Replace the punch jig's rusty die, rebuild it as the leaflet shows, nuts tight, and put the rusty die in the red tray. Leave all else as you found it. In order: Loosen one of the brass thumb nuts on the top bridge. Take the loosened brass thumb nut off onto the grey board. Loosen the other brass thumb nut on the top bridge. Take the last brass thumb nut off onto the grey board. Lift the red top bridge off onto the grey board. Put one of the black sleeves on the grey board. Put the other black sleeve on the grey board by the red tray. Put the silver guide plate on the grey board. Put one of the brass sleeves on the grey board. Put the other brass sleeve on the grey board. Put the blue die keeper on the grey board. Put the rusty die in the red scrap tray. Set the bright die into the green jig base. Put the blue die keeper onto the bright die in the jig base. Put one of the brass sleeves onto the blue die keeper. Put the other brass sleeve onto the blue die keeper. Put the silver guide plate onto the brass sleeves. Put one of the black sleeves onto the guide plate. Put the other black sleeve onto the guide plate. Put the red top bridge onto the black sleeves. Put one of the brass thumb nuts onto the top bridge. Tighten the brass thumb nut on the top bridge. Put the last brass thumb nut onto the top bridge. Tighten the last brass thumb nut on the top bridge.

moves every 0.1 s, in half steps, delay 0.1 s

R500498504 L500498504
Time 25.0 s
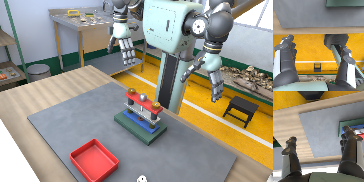C534 R488579439500600500567500425126t500425645i523574647m500574647r477574647e470494512 L571588395501600500433500574126t500576645i523426647m500426647r477426647e632487432

Li500498499r500498499
Li500490495r500490495
Li500486493r500486493
Li500480489r500480489
Li500485491r500485491
Li500487491r500487491
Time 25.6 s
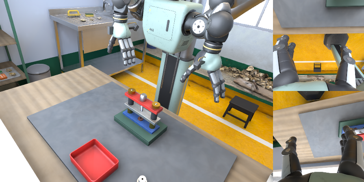C534 R488579439500600500567500425126t500425645i523574647m500574647r477574647e470494512 L571588395501600500433500574126t500576645i523409638m500426647r477409638e632487432

Li500490492r500490492
hold
hold
Ri500503499r500503499 Li500499499r500499499
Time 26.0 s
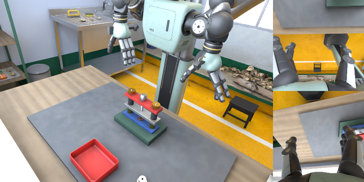C534 R488578439500600500567500425126t500425645i523574647m500574647r477574647e470494512 L571588395501600500433500574126t500576645i523398629m500426647r477398629e632487432

Ri500511495r500511495
Ri500517491r500517491
Ri500519489r500519489
Ri500514491r500514491
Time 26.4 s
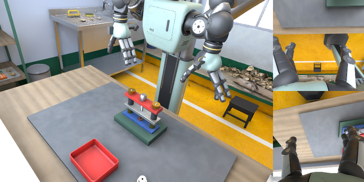C534 R488578439500600500567500425126t500425645i523591638m500574647r477591638e470494512 L571588395501600500433500574126t500576645i523398629m500426647r477398629e632487432

Ri500512491r500512491
Ri500509493r500509493
hold
Ri500504497r500504497
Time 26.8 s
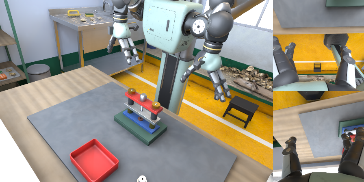C534 R488578439500600500567500425126t500424645i523601630m500574647r477601630e470494512 L571588395501600500433500574126t500576645i523398629m500426647r477398629e632487432

R489498517500504500500t500504500m500496500e495492512 L500498500502492506500t500496500m500504500
R470498538500510500500t500507500m500493500e480484535 L500496498505480514500t500493500m500508500
R451498561498516500500t500510500m500490500e457486554 L500494498509472518500t500490500m500510500
R438498581500520500500t500511500m500490500e440492569 L496494498513468521500t500489500m500510500
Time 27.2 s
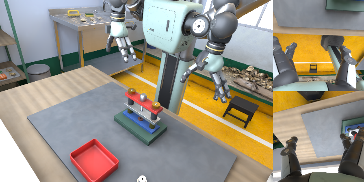C534 R483579446500600499561500421118t500431645i523603629m500567647r477603629e465491520 L571588394492600504424492565118t500569645i523398629m500434647r477398629e638492432

R429498590500522500500t500510500m500490500e438496577 L488494499517464523500t500491500m500510500
R429500588500522500500t500508500m500489500e444500579 L480494499521460525500t500492500m500511500
R429500588502522500500t500506499m500489499e450504581 L468494502530458528500t500494500m500511500
R431498588502522500500t500506499m500489499e456506581 L452494509536458530500t500494499m500511500
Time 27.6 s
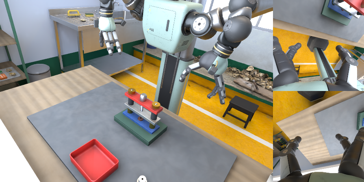C534 R465579467500600500546500411093t500442645i523603629m500552647r477603629e453491538 L564586394467593517413463532093t500559646i523398629m500448647r477398629e647503430

R429498588500524500500t500506500m500489500e465502586 L429494518546458530500t500494499m500511500
R431498588500522500500t500507500m500489500e483492585 L403494527551462525500t500493499m500511500
R442500575502518500500t500508500m500489501e492492569 L402496531549472519500t500492500m500511500
R457500554502514500500t500509500m500488500 L414496533539484512500t500491500m500512500
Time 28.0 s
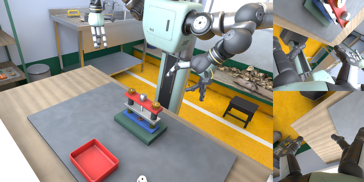C534 R452579484501600499532499405073t500449645i523603629m500539647r477603629e447491557 L544585400447576537417445493073t500551645i523398629m500460647r477398629e649523419

R470498538502510502500t500509500m500488500 L430494530528492504500t500491500m500510500e470540456
R474498535500508502500t500509500m500495500 L434496530524494503500t500491500m500505500e464516464
R474498537500508500500t500509500m500495500 L434496532524496505500t500491500m500504500
R476500533500508500500t500509500 L432494536524498503500t500491500
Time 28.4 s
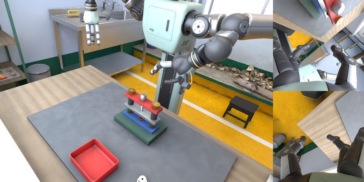C534 R446579491500600500525500403055t500458645i523603629m500531647r477603629e445492565 L530585406444567549418446479056t500542645i523398629m500468647r477398629e641528411

R481500525500506500500t500510500m500498500 L428494542522500497500t500490500e439446477
R485498519500504500500t500503500m500499500 L427494548520502493500t500496499i500501501m500508498r500501501e425432480
R487498517500504500500t500509498i500498501m500485496r500498501 L427494550520502493500t500486497i500505504m500524493r500505504e417440481
R489498519500504500500t500502500i500499500m500499500r500499500 L425494552522504493500t500498500i500499500m500499500r500499500e409450479
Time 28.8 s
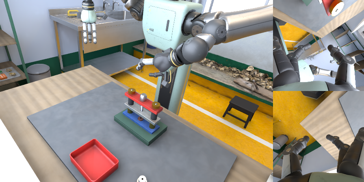C534 R443579495500600500522500402040t500466645i523601630m500524645r477601630e445493569 L514584416448561559415455472033t500532644i523400631m500481644r477400631e626515406

R493500514t500505500i500500499r500500499 L404494573519506483500t500498501i500499499r500499499e377454477
R496500508500502500500i500502499r500502499 L376490605516510469500t500502501
Rt500502500i500501500r500501500 L371488623508510458500e317462492
Ri500501500m500502500r500501500 L388488620495506450500e325456520
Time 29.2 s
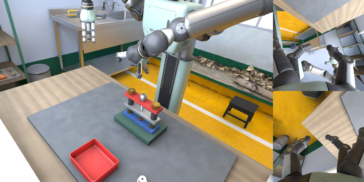C534 R442579496500600500521500402042t500469645i523603629m500528647r477603629e444493570 L489582437469567568405481475045t500533645i523398629m500470647r477398629e594506403

L425490590488502459500e368462531
L463492550485498475500e425484520
L483494525485496485500e460514498
L487496517487496487500e461544482
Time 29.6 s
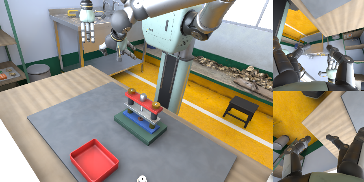C534 R442579497500600499521499402043t500469645i523603629m500529647r477603629e444493570 L481581447482577561403497475045t500533645i523398629m500470647r477398629e575502407

L487496515489496487500e452570473
L491496511491498490500e456576472
Le469558482
L502496502498500498500
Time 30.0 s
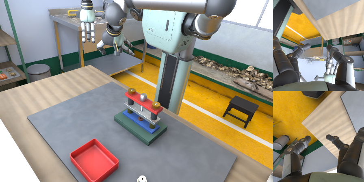C534 R442579496500600500521500402043t500469645i523603629m500529647r477603629e444493570 L478581449486582556404502473045t500533645i523398629m500469647r477398629e567516401

L504496502
hold
hold
hold
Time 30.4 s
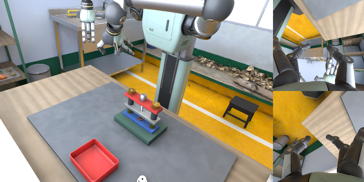C534 R442579496500600500521500402043t500469645i523603629m500529647r477603629e444493570 L479581449486582556404502473045t500533645i523398629m500469647r477398629e567516401

hold
L504498500
L508496496498498500500
L511494487496496500500
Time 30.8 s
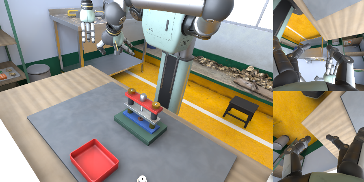C534 R442579496500600500521500402043t500469645i523603629m500529647r477603629e444493570 L479581448486582555404502473045t500533645i523398629m500469647r477398629e567516401

L517492477494494500500
L524490469492492500500e526480503
L530488462490492499500e534470506
L536486456490490499500e542466508
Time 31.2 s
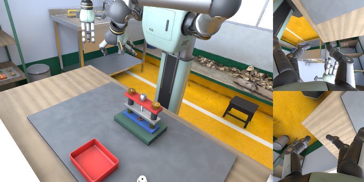C534 R442579496500600500521500402043t500469645i523603629m500529647r477603629e444493570 L483579442484585550405501468045t500533645i523398629m500469647r477398629e574512402

L541482452490486501500e550466507
L547480447490484501500e561466509
L553480447490484501500e565468512
L559480449492482500500e571472514
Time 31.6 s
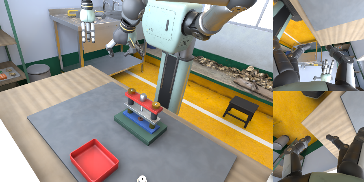C534 R442579496500600500521500402043t500469645i523603629m500529647r477603629e444493570 L493575430478588541410498457045t500533645i523398629m500469647r477398629e588505403

L561478451492482502500e575476516
L566480456494482502500e579482518
L568482462496482504500e581488520
L564484470500482506500e579496520
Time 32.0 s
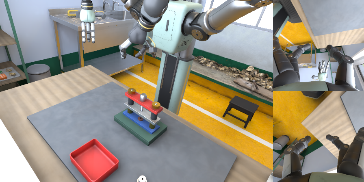C534 R442579496500600500521500402043t500469645i523603629m500529647r477603629e444493570 L508571419469589534417493444045t500533645i523398629m500469647r477398629e606502407

L561486481502482506500e579504522
L559492489504484506500e577510522
L556494499508486508500e573518520
L548496507511488509500e569526516
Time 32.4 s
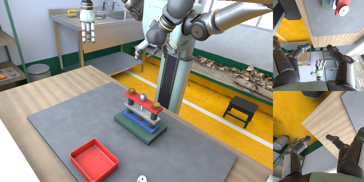C534 R442579496500600500521500402043t500469645i523603629m500529647r477603629e444493570 L519569417461586534424491435045t500533645i523398629m500469647r477398629e624505411

L541500516511492509500e565532514
L533502524511494509500e555536513
L526502531513496509500e547538509
R500498502 L520502533513498511500e540540508
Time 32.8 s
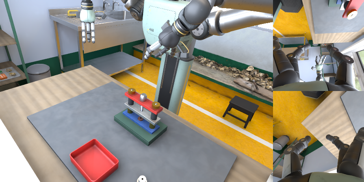C534 R442579496500600500521500402043t500469645i523603629m500529647r477603629e444493570 L526570421453579539429491430045t500533645i523398629m500469647r477398629e637513414

L514504535513500509500e532538504
L510502540511502509500e524538503
L506500538511502509500e520534501
L504500536510504507500e512530497
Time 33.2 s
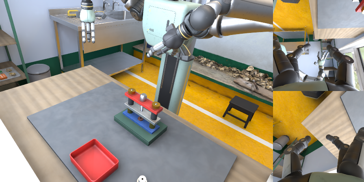C534 R442579496500600500521500402043t500469645i523603629m500529647r477603629e444493570 L528570429447572545429492430045t500533645i523398629m500469647r477398629e644522415

L504500534508504506500e510526497
L504500530506504506500e508522500
L501498524504504506500
L501498518504502504500
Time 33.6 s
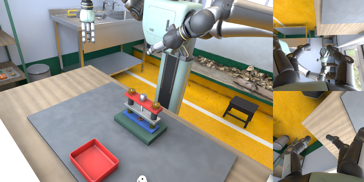C534 R442579496500600500521500402043t500469645i523603629m500529647r477603629e444493570 L528570435445566551427492432045t500533645i523398629m500469647r477398629e646528414

L501498512
hold
hold
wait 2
L504498504
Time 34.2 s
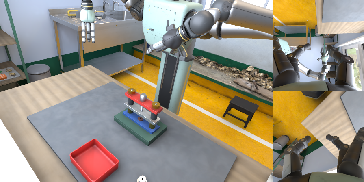C534 R442579496500600500521500402043t500469645i523603629m500529647r477603629e444493570 L528570436445566551427493432045t500533645i523398629m500469647r477398629e646529414

hold
L504498504
hold
L502498504
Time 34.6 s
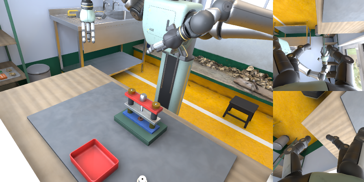C534 R442579496500600500521500402043t500469645i523603629m500529647r477603629e444493570 L529570436445566551427493432045t500533645i523398629m500469647r477398629e646530414

hold
hold
L500498502
L500498498502500502500
L498496496504498504500
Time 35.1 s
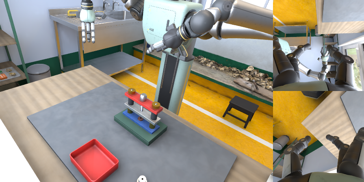C534 R442579496500600500521500402043t500469645i523603629m500529647r477603629e444493570 L528570436445565552428493431045t500533645i523398629m500469647r477398629e646530414

L496494494506496504500
L494494492506496506500
L491494490508496506500
L489492491510496507500
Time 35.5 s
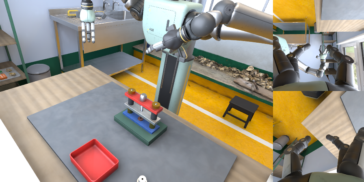C534 R442579496500600500521500402043t500469645i523603629m500529647r477603629e444493570 L526569434441560554430494429045t500533645i523398629m500469647r477398629e646536413

L487494491512496507500e493540488
L483494491514496507500e487550483
L480496493514498507500
L474496495514500507500e473554477
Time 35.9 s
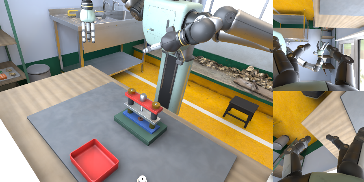C534 R442579496500600500521500402043t500469645i523603629m500529647r477603629e444493570 L522567432437551558431498427045t500533645i523398629m500469647r477398629e644545410

L470496500516502507500
L464494506516504507500e457556474
L459498512516506505500e448550471
L453496517514508503500e436544467
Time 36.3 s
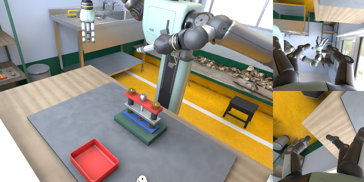C534 R442579496500600500521500402043t500469645i523603629m500529647r477603629e444493570 L514567432436541566429504429045t500533645i523398629m500469647r477398629e635556404

L449496525512510501500e426538464
L444498533512514499500e418530466
L442500541508516498500e412518469
L442500547506518494500e404508471
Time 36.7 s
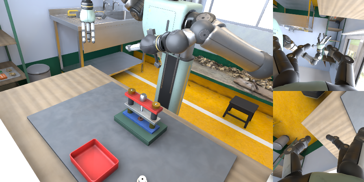C534 R442579496500600500521500402043t500469645i523603629m500529647r477603629e444493570 L503567439444535575423510438045t500533645i523398629m500469647r477398629e618562397

L443500553502518492500e400496473
L443504559497520490500e395482476
L445506563493520486500e395464482
L447510565487520485500e393450490
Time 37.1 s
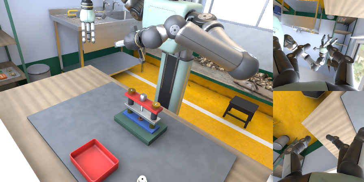C534 R442579496500600500521500402043t500469645i523603629m500529647r477603629e444493570 L490568451459539582415516450045t500533645i523398629m500469647r477398629e596559393

L453514561483518485500e396446494
L459518556479518483500e398436506
L465520550475516481500e402426511
L470522542471512482500e413420521
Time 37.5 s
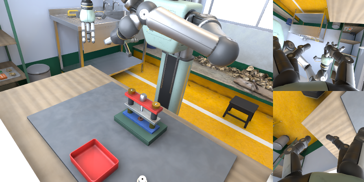C534 R442579496500600500521500402043t500469645i523603629m500529647r477603629e444493570 L481572462476556580411520459045t500533645i523398629m500469647r477398629e575545393

L474524531467510482500e419416526
L477526517465506482500e426414536
L480524505463504484500e436412542
L484522495461502486500e444414547
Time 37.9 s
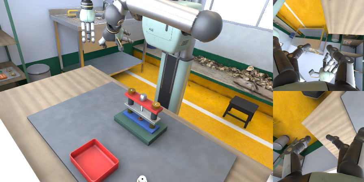C534 R442579496500600500521500402043t500469645i523603629m500529647r477603629e444493570 L476579466490576564411522459045t500533645i523398629m500469647r477398629e559527401

L485516485463498486500e453418551
L487510475463496488500e459422554
L488504467461496490500e463426558
L492500462464494492500e469432558
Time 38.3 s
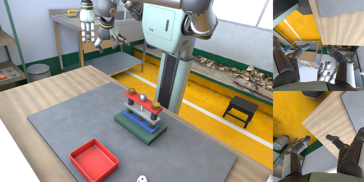C534 R442579496500600500521500402043t500469645i523603629m500529647r477603629e444493570 L473582460497592540414518452045t500533645i523398629m500469647r477398629e550510412

L494494460466494494500e477440555
L494490458468494496500e481448553
L496486460470492496500e483454551
L498482462474492497500e487460547
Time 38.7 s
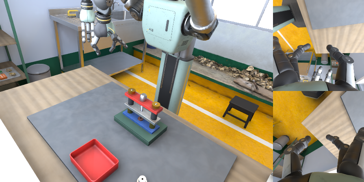C534 R442579496500600500521500402043t500469645i523603629m500529647r477603629e444493570 L471580450499599517417509445045t500533645i523398629m500469647r477398629e547498423

L498482468478494497500e490468541
L500484472482494499500e490476535
L501486478484496499500e493482526
L501488482488496501500e493488520
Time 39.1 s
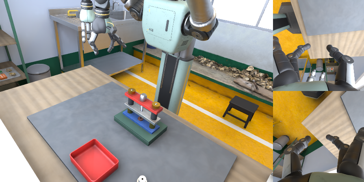C534 R442579496500600500521500402043t500469645i523603629m500529647r477603629e444493570 L470577444500600503420502441045t500533645i523398629m500469647r477398629e546492430

L501492490494498500500e495492512
L504496496
hold
hold
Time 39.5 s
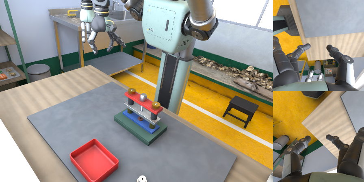C534 R442579496500600500521500402043t500469645i523603629m500529647r477603629e444493570 L470576442500600500420500440045t500533645i523398629m500469647r477398629e546490432

hold
hold
hold
L504500498
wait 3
B501502501
B503511506
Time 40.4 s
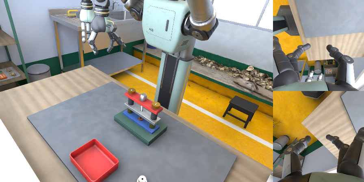C534 R442579496500600500521500402043t500469645i523603629m500529647r477603629e444493570 L470576442500600501420500440045t500533645i523398629m500469647r477398629e546491431

B505524514
B508538521
B511548527
R510496491502500502500 B512556532
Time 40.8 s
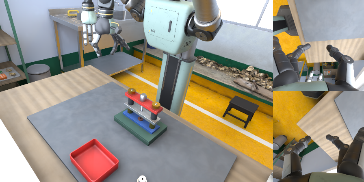C534 R452579476500600499527499404043t500469645i523603629m500529647r477603629e450493549 L483576424500600500424500435045t500533645i523398629m500469647r477398629e560491417

B513560535
L502496506498500500500 B512558533
B511554530
B509544525
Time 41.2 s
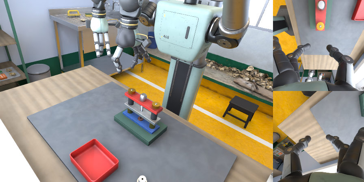C534 R472579443500600500536500407043t500469645i523603629m500529647r477603629e462493517 L508576394500600500431500428045t500533645i523398629m500469647r477398629e584490396

R498500508 B507533520
B505520512
hold
hold
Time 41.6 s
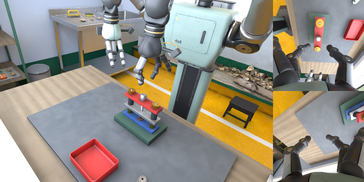C534 R481579430500600500540501408043t500469645i523603629m500529647r477603629e468493504 L520576382500600500433500425045t500533645i523398629m500469647r477398629e594490388

hold
hold
hold
hold
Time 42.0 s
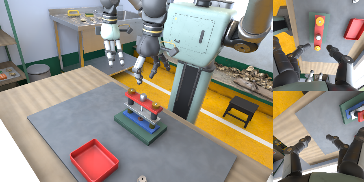C534 R479579432500600500539500408043t500469645i523603629m500529647r477603629e468493504 L518576384500600500433500426045t500533645i523398629m500469647r477398629e594490389

hold
hold
hold
L502522504t500497500m500503500
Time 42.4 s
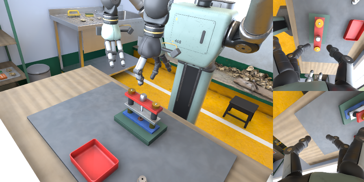C534 R480579431500600500539500408043t500469645i523603629m500529647r477603629e468493504 L518576383500600500433500425045t500533645i523398629m500469647r477398629e594490388

L502550504t500495500m500505500
L500572504500502500500
L498578504t500495500m500505500
L500562504t500495500m500505500
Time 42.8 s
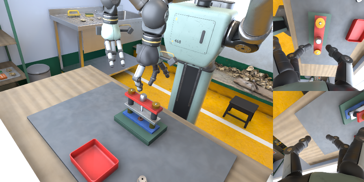C534 R480579431500600500539500408043t500469645i523603629m500529647r477603629e468493504 L518590384500600500433500426036t500528645i523398629m500474647r477398629e591497384

L502542504t500495500m500505500
L502518502t500495500m500505500
L504506502t500495500m500505500
Lt500495500m500505500
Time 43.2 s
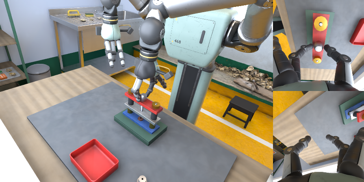C534 R480579431500600500539500408043t500469645i523603629m500529647r477603629e468493504 L517596385500600500433500426027t500524645i523398629m500479647r477398629e590500382

Lt500495500m500505500
Lt500498499m500503499
Lt500494498i500503503m500511496r500503503
L504496500t500489496i500506505m500518493r500506505
L504476500t500488495m500519492
